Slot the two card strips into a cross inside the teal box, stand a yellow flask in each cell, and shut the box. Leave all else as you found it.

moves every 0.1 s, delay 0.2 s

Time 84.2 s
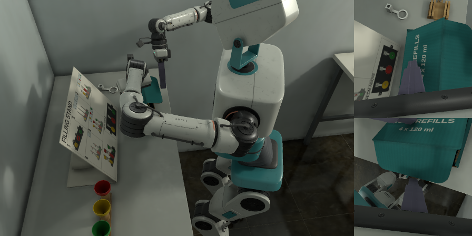C546 R484729517508591458483542589000e540674588 L449732503480590540590500543000e469661402

R498502500500499500500
R494506500 L502502500500499500500
R491511500500499500500 L502503501
R492514500
R492515499 L503503501
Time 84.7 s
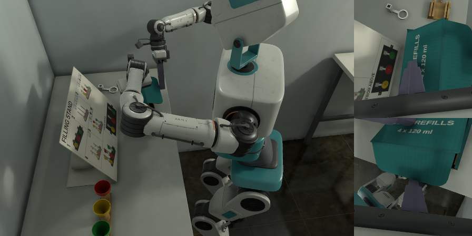C546 R482731517509591459482542589000e538675587 L450732503480590540590501544000e469661402

R492514499 L503504501
R492511499 L504504501
R491508499 L504505501
R489506499
R487504498 L504505501
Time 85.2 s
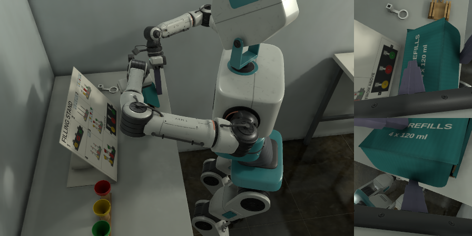C546 R479738516509591459482542589000e535678586 L450732503479589540590501544000e469661402

R485502497 L505506501
R484500497
R486499497e491497494 L506507502
R492500498e494496496 L507508502
R498502500 L506508502500500499500
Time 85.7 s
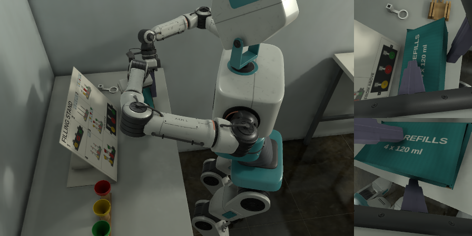C546 R473740515509591459482542589000e531678583 L450732503479589540589501545000e469661402

R500503501 L506508502
R501504501 L507508502
R501503500 L506507502
R500502500 L505506502
hold
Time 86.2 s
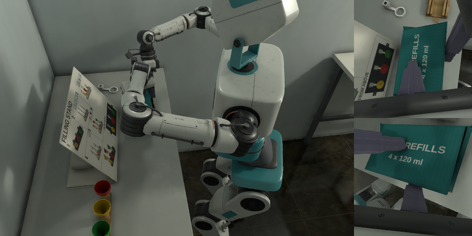C546 R472741515508591459482542589000e530678583 L453736504479590539589501545000e469662403

hold
R499500500
L504502501
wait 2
R510497503
R520493508500500500540
R518483519500500500540 L505504502
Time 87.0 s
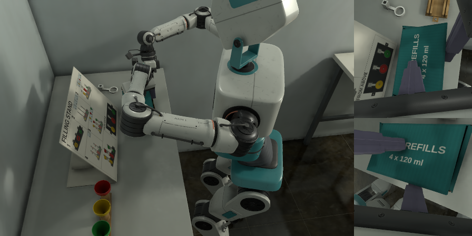C546 R472742515509591459482542589000e530678583 L453737504479590539589501545000e469662403

R510474530500500500540 L505507501
R504471535500500500540 L505510501
R501472534500500499540 L506511501
R500478527500500499535 L506512501e500501504
R501485518 L505512501
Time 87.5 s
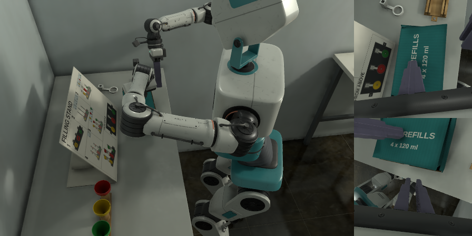C546 R479731527507591459482542589025e541675589 L454738504480590540590501545000e469663404

R501493509 L503510501
L503508501
R500500500
hold
hold
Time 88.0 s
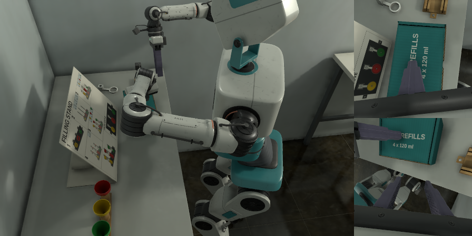C546 R479724536508591459482542589060e544673590 L456743505480590540590501545000e469664405

R486504503501501502484 L502492499
R471508506503503504500 L503480498500500499540
R459512509504506506500 L508471490500500500540
R451515510505507508500e478500489 L517469480500500500540
R447516511506507509500e477498487 L522472472500500500540
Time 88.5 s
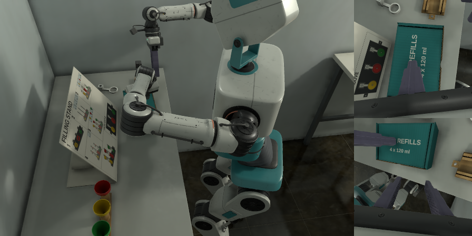C546 R473726537505592460483540590057e540673588 L456739504480590540590500544000e469662404

R445515512506508509500 L526475469500500499527
R445516514507509510500 L526477469
R445517514508509511500 L524479472499500500500
R444516515509510512500 L519485478
R444515516510510512500 L513490485
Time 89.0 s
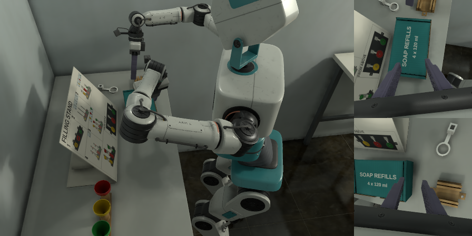C546 R445734544486595471491528596044e527674581 L468724490480589540590500544060e473653389

R444513517510509512500 L506495492e504494493
R444511516510509512500 L502498498
R447512516511509512500
R452515514510508511500
R468518509507505508500
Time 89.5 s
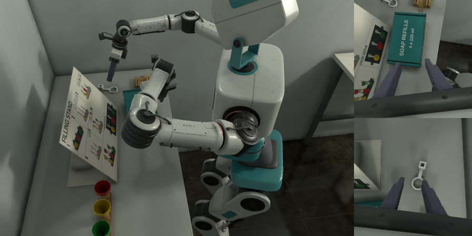C546 R412742553462592494505508600044e511678565 L474719483480590539590501544060e475649383

R486520505504502504500
R496513503502501502500
hold
hold
hold
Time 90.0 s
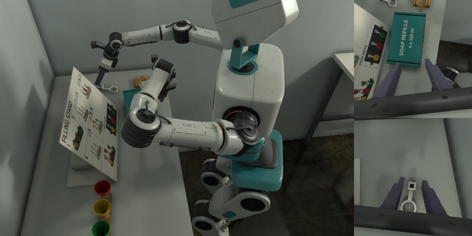C546 R400751557454588505511500599044e506682559 L474719483480590539590500544060e475649383

R500508500
R501516500
R501519500
R501518500
R500516500
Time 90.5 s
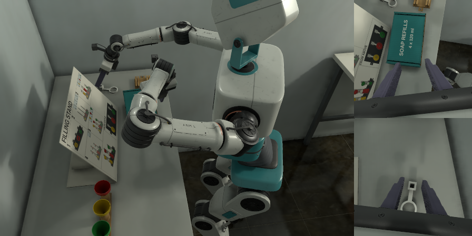C546 R401755557454588505511500599044e506685558 L474719483480590539590500544060e475649383

R500514500
R500508500
hold
hold
R500500500500500500470
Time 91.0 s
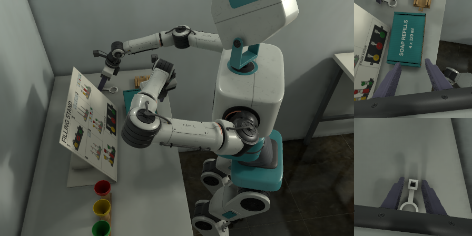C546 R401762557453588505511500599044e506688557 L474719483480590539590500544060e475649383

hold
hold
hold
hold
hold
R500498499500500500492
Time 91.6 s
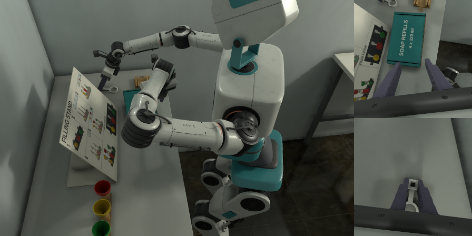C546 R401762557453588505511500599021e506688557 L474719483480590539590500544060e475649383

R501490499500502500500
R501483499500504500500
R503487498500509500500
R505496497500514500500
R506500495500517500500
R506500494500518500500
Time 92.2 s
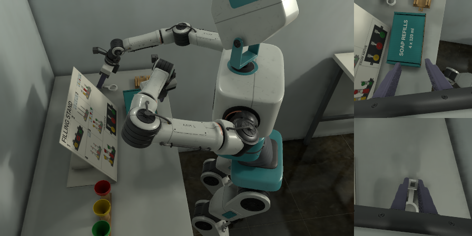C546 R402757556454588510521500598021e506684558 L474719483480590539590500544060e475649383

R506500495500518500500
R506500495500518500500
R507500494500518500500
R507500494500517499500
R506502496500514499500
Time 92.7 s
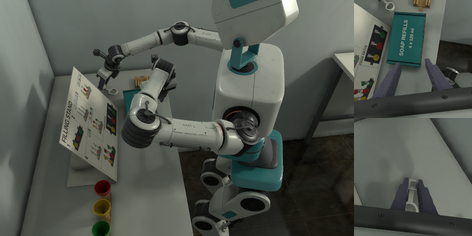C546 R405757554459588524550500587021e504682555 L474719483480590539590500544060e475649383

R504506497500510500500
R502511498500506500500
R501513499500502500515
R500509500
R500504500
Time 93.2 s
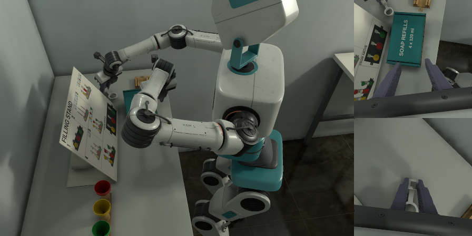C546 R407760551466588532569500572021e501684548 L474719483480590539590500544060e475649383

hold
hold
hold
R502489500e501489504
R504477501500500500524
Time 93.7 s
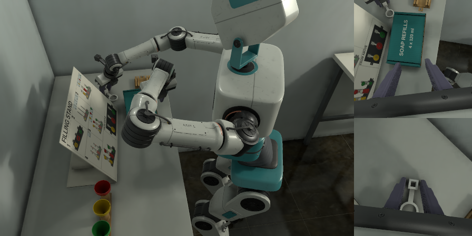C546 R407762551466588532569500573036e501685548 L474719483480590539590500544060e475649383

R511468503
R519465505
R525464507 L500500500
R530465508
R531468508
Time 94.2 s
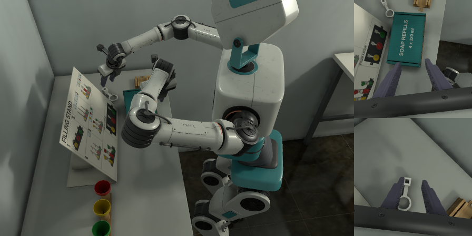C546 R414747553465588532568500573055e505675556 L474719483480590539590500544060e475649383

R529471508
R522477506
R515484504
R508492502
hold
